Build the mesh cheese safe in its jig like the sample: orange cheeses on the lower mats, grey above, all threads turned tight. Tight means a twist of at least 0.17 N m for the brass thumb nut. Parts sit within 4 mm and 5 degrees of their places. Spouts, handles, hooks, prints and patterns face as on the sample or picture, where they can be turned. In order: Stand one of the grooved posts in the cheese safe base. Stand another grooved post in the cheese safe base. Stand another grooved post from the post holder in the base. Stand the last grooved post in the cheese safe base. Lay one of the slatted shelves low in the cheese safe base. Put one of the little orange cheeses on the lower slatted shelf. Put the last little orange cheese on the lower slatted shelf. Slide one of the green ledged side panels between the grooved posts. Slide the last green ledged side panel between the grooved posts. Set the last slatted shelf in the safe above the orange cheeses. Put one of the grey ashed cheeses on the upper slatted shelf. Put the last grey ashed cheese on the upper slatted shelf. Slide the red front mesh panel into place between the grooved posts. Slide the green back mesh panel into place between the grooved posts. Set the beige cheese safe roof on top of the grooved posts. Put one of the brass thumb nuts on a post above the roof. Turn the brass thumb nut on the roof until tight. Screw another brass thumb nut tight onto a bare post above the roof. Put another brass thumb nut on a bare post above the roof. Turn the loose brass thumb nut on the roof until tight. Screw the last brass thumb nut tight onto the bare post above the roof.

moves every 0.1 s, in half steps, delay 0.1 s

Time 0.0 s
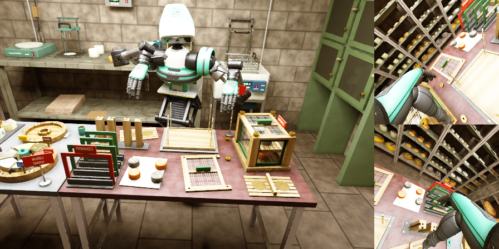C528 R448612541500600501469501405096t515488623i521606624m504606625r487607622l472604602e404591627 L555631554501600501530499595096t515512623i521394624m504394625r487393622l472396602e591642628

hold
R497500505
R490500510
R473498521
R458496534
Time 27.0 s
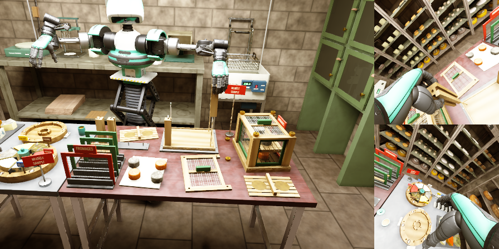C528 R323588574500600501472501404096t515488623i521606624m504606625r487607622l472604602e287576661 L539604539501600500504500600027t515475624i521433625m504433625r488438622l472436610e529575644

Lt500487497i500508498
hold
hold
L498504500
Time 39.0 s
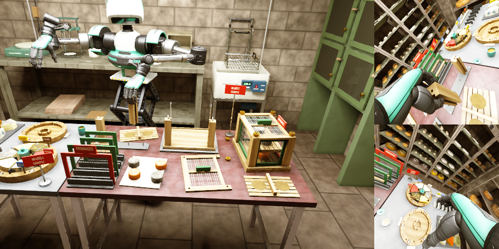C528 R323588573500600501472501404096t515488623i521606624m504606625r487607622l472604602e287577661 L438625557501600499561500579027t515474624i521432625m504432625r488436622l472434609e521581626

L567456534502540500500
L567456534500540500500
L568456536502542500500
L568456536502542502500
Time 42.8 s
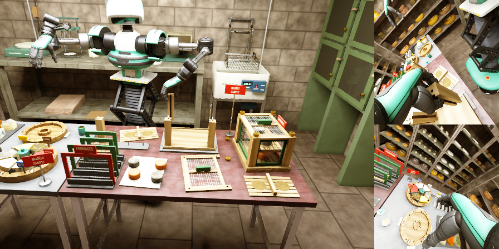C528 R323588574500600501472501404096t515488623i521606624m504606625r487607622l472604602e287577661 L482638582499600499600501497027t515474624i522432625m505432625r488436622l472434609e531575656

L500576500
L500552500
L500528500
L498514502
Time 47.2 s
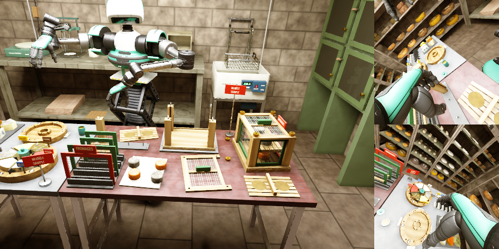C528 R323588573500600501472501404096t515488623i521606624m504606625r487607622l472604602e287577661 L412635551500600500600500492051t515487624i522420625m504420625r488420622l472417610e494585600

L415530461e411512462
L429524469498502500500
L451518477
L471512485
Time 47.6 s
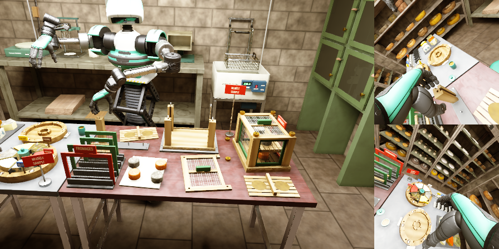C528 R323588573500600501472501404096t515488623i521606624m504606625r487607622l472604602e287577661 L394641543500600501600500490051t515487624i522420625m504420625r488420622l472417610e478588594

L488504492
hold
hold
hold
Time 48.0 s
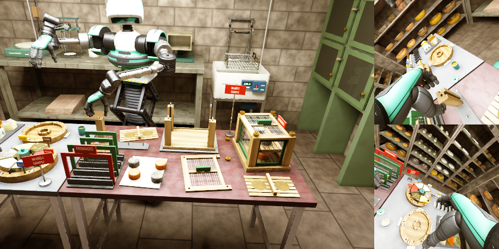C528 R323588573500600501472501404096t515488623i521606624m504606625r487607622l472604602e287577661 L393641542500600501600500490051t515487624i522420625m504420625r488420622l472417610e476588594

hold
hold
L500530500t500496500i499503500m500503500r500503500l500501500
L500558500500498500500t500494500i499505500m500505500r500505500l500503500
L502570500i500505500m500505500r500505500l500503500
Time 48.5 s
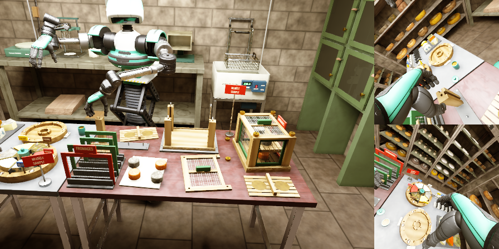C528 R323588574500600501472501404096t515488623i521606624m504606625r487607622l472604602e287577661 L393645542500600501600500491048t515485624i521422625m504422625r488421622l472418610e476591594

L500554498t500495500i500505500m500505500r500506500l500503500
L500530500t500496500i500504500m500505500r500506500l500503500
L500510500t500496500i500504500m500505500r500506500l500503500
Lt500496500i500504500m500505500r500506500l500503500
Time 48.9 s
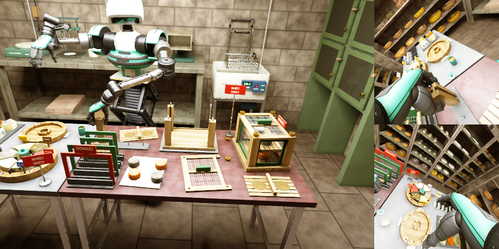C528 R323588573500600501472501404096t515488623i521606624m504606625r487607622l472604602e287577661 L393654542500600501600500491036t515479624i521428625m504428625r488429622l472422610e474594594

L500500502t500496500i500504500m500505500r500506500l500503500
Lt500501500i500504500m500505500r500506500l500504500
Lt500497500i500501500m500501500r500503500l500506500
Lt501491498i500502499m500501499l500508500
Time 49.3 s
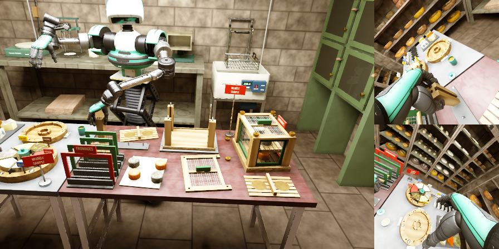C528 R323588574500600501472501404096t515488623i521606624m504606625r487607622l472604602e287577661 L393654542500600500600500491031t515479625i521432625m504433626r488436622l472426610e475594594

Lt501484497i500504499m500501499
Lt501485496i500506498m500503498
L500498500i500508498m500506498l500503500
L500492500i500509498r500501500
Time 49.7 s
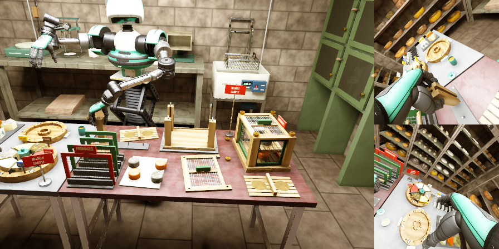C528 R323588573500600501472501404096t515488623i521606624m504606625r487607622l472604602e287577661 L393654542500600500600500491029t515475624i521430625m504431625r488437622l472433610e475594594

L500482500
L502462502
L509442502498498500500e518468497
L519424505500494500500
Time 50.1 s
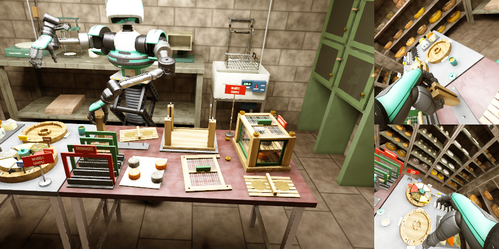C528 R323588573500600501472501404096t515488623i521606624m504606625r487607622l472604602e287577661 L393650542500600500600500491029t515476624i521431625m504432625r488437622l472435610e477591594

L536420509500488500500
L558424516500482500500
L577434520500476500500
L594446523500470500500
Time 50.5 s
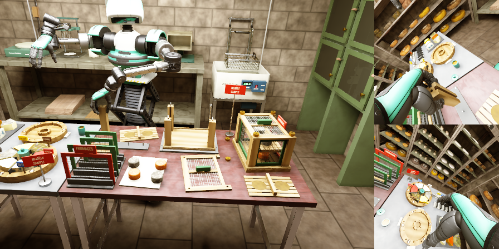C528 R323588573501600501472501404096t515488623i521606624m504606625r487607622l472604602e287577661 L402634544500600500600500501029t515476624i521431625m504432625r488438622l472435610e490584598

L602454525502468502500
L607460529502466500500e598476569
L609464528502466500500e592476576
L609464528500466500500
